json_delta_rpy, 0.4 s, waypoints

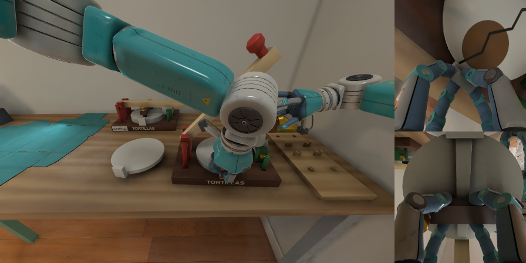R 536 -73 180, -20 94 -28, -74 5 67, 36, tips 0 -23 123, 24 0 122, 0 26 123, -26 0 123. L 416 9 60, 30 6 -95, 93 20 31, 6, tips 0 11 123, 17 0 122, 0 -8 123, -21 0 122. Base. Head 14 31. Camera 164 22 327, 83 21 -52, 25 -97 0

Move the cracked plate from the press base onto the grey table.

{"right": {"position": {"x": -0.5, "y": 0.1, "z": 2.1}, "rotation": {"roll": 0.1, "pitch": 0.0, "yaw": 0.0}, "grip": 0.17, "thumb": {"thumb_x": -0.5, "thumb_y": 26.6, "thumb_z": -14.6}, "index": {"index_x": -34.3, "index_y": 0.0, "index_z": -22.6}, "middle": {"middle_x": -3.0, "middle_y": -37.0, "middle_z": -24.0}, "ring": {"ring_x": 37.0, "ring_y": 0.0, "ring_z": -25.0}}, "left": {"position": {"x": -0.7, "y": 0.1, "z": 21.7}, "rotation": {"roll": 0.0, "pitch": -0.4, "yaw": 0.0}, "grip": 0.00, "thumb": {"thumb_x": 0.0, "thumb_y": -35.0, "thumb_z": -35.0}, "index": {"index_x": -44.0, "index_y": 0.0, "index_z": -48.0}, "middle": {"middle_x": 0.0, "middle_y": 41.9, "middle_z": -54.8}, "ring": {"ring_x": 45.0, "ring_y": 0.0, "ring_z": -44.0}}}
